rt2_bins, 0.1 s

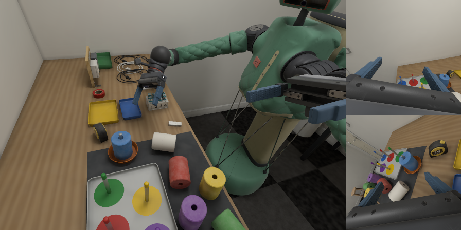R 769 232 166, 36 75 -56, 63 -64 -45, 110. L 559 595 433, 98 18 -7, 13 -91 -40, 110. Camera 773 789 592, -16 -73 -66, -99 15 8

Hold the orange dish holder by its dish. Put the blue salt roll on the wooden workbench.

0 139 131 117 121 129 125 0 128 128 128 128 128 128 0
